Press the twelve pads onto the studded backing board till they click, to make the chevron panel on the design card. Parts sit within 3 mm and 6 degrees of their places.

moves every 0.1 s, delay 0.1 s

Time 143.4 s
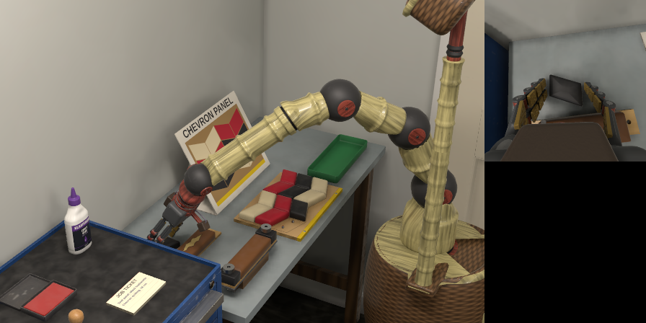C529 R447813691459587528556500583085e568703692

hold
R502498500500500500477
hold
hold
hold
hold
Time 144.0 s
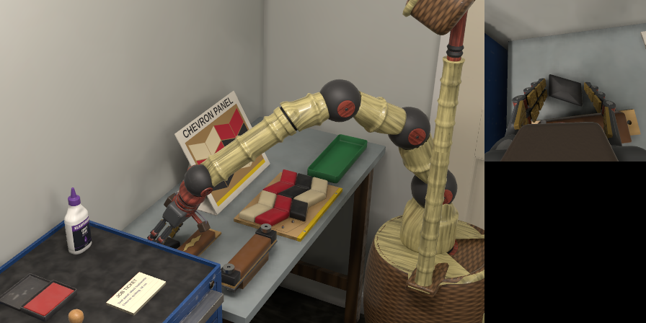C529 R447813691459587528556500583081e568703692

hold
hold
hold
hold
hold
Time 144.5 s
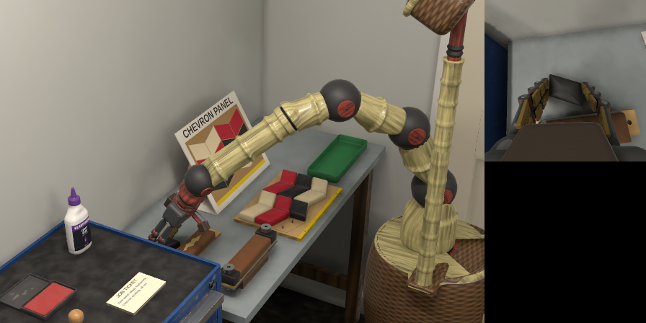C529 R447813691459587528556500583073e568703692

hold
hold
R501487500
R501474501
R502459501501500500500
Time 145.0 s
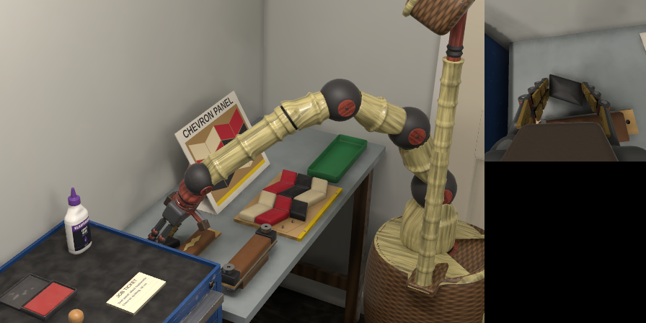C529 R447810691459587528556500583073e568703692

R505452501
R510447502501499500500
R518451505502499499500
R531461509
R542473511501499499500
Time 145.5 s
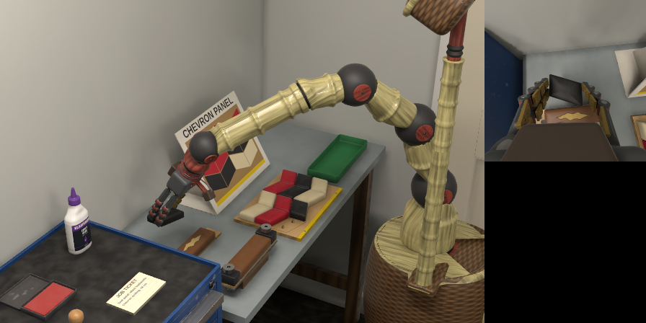C529 R452786692459586529554498584073e577693694

R550486514501499499500
R552493514502500498500
R553499514502500498500
R553500514
R554501515501500498500
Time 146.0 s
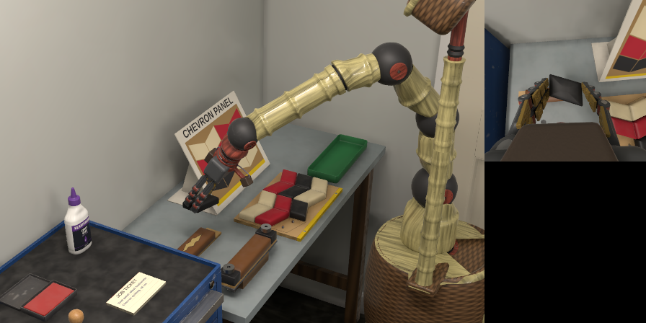C529 R481781699459586530553495585073e604680700

R553499515502499498500
R553499514
R553500514501500498500
R554500515501500498500
R553500515502499498500
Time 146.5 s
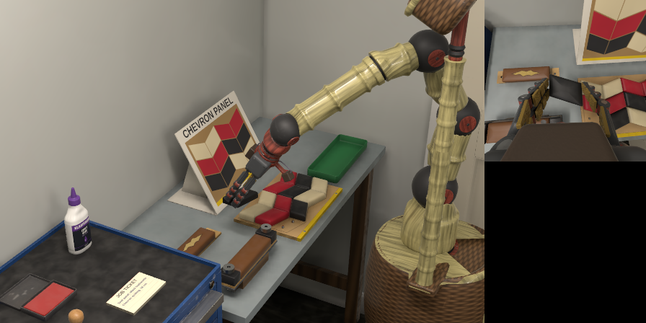C529 R506782706460586531551493586073e623675704

R553501514
R552504514501500498500
R549514513501500498500
R542524512502500498500
R529532508502499498500
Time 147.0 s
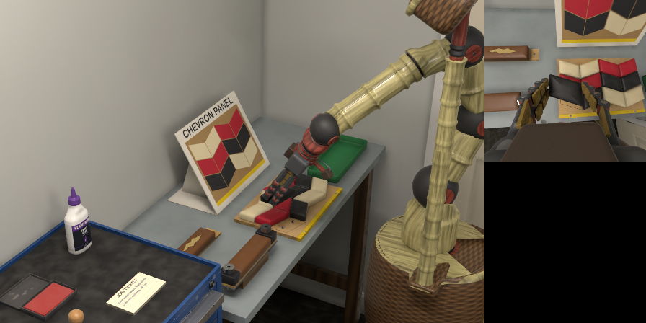C529 R532786713461586533550490586073e647674710

R517534504
R508529502501500499500
R504521501
R502511500500499500500
R502506500
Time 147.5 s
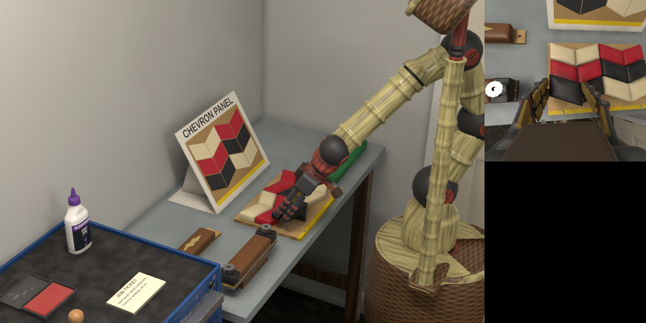C529 R538801714462586535549487586073e646677709

R501503500
R501503500
R501502500
hold
R501499500
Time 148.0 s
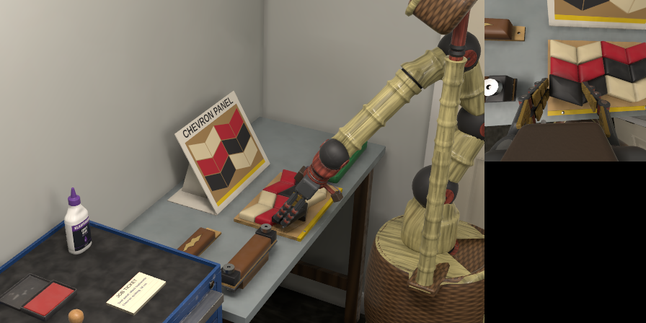C529 R538803714462586534548487587073e644678709

hold
R501499501
hold
R502500500
R502505500500500499500
R501510500
R500510501500499499500
R501507501500499500510
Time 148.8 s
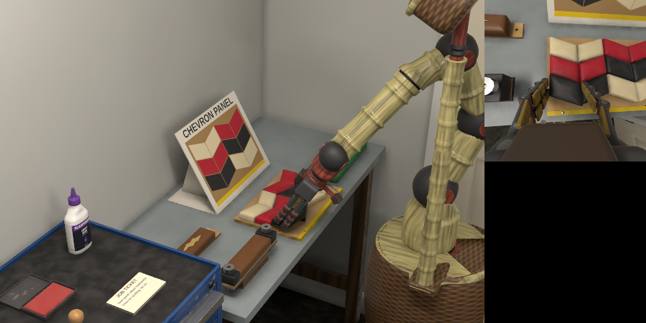C529 R538807714463586534548487587073e641678708

R502502500500500500508
hold
R502499500
hold
hold
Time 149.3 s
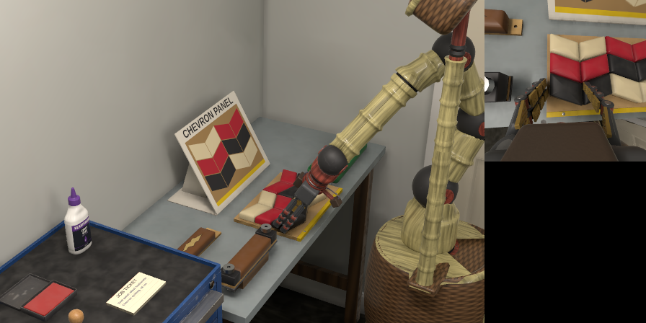C529 R538808714463586534548486587081e641678708

hold
hold
R501489501497500499500
R501479504495501498500
R503479515494501498500
R506489525494501497500
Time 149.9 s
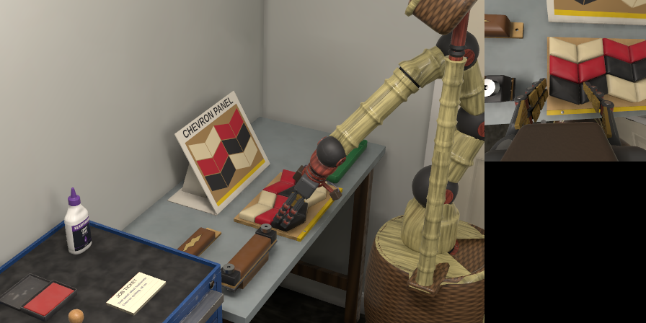C529 R538803715465589530548489587081e643677709

R507499529495501497500
R506505526496501498500
R505511517
R504515508
R504517505
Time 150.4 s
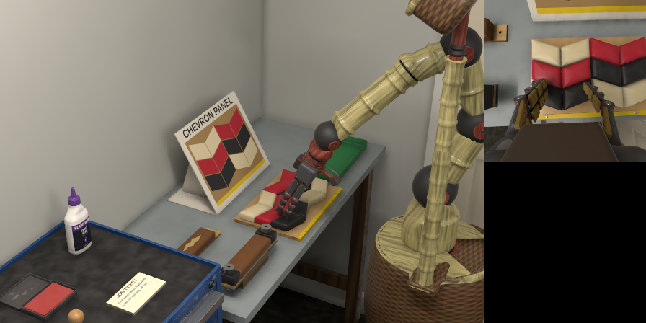C529 R541804727467592522548496587082e645675708

R504521505
R504520506
R505519506504501496507
hold
R506517507
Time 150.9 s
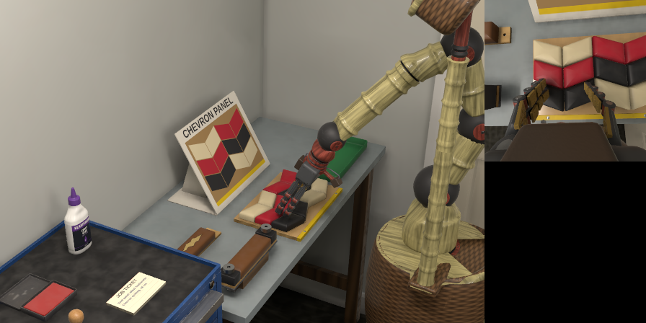C529 R540806726464591518548502587084e644674708

hold
hold
hold
R505505505507500494510
R504493503
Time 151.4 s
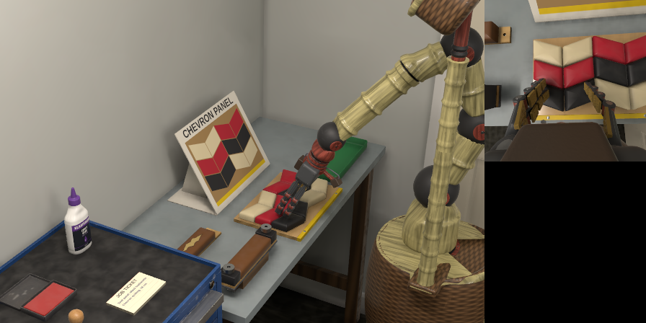C529 R541806727465592519548500588092e644674708

R504480500506501497500
R503470499504500501537
R504468500502500503500
R503470501501500504500
R503471502500500504500
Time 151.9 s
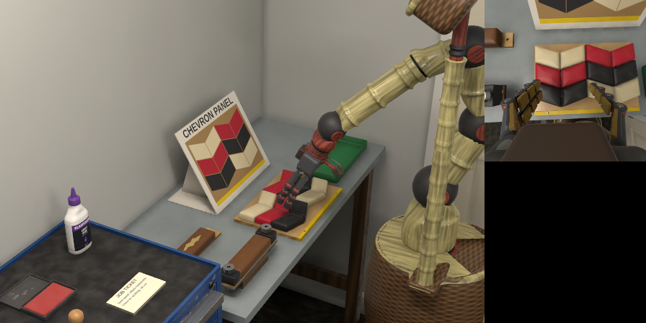C529 R542793727464591523549497587113e655674708

R504471503500500504500
R506471504500500504500
R507473504500500503500
R509480505
R509488506
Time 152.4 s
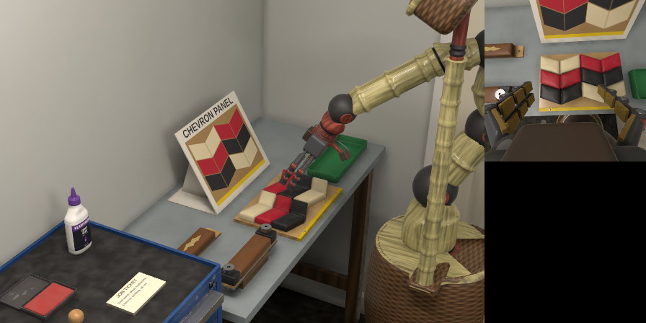C529 R544780729459588523548500587132e668675707

R506495504500500500500
hold
hold
hold
hold
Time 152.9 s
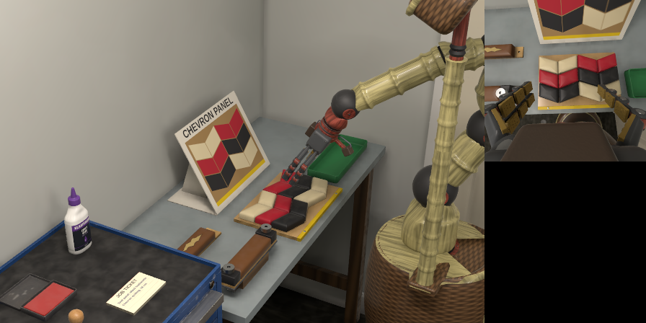C529 R545779730459588523548500587132e669675706

hold
hold
hold
hold
hold
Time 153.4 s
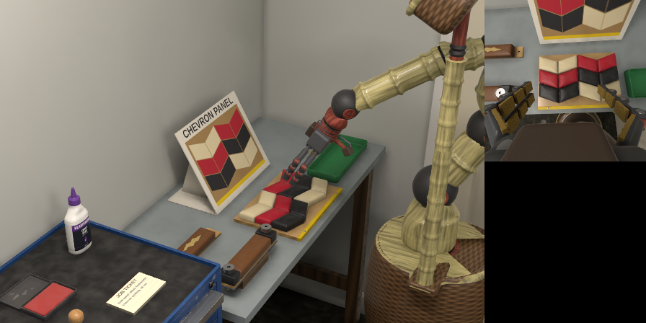C529 R546779730459588523548500587132e669675706

hold
hold
hold
hold
hold
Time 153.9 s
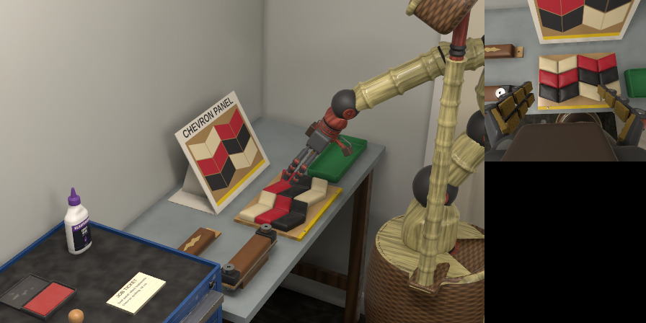C529 R546779730459588523548500587132e669675706

done
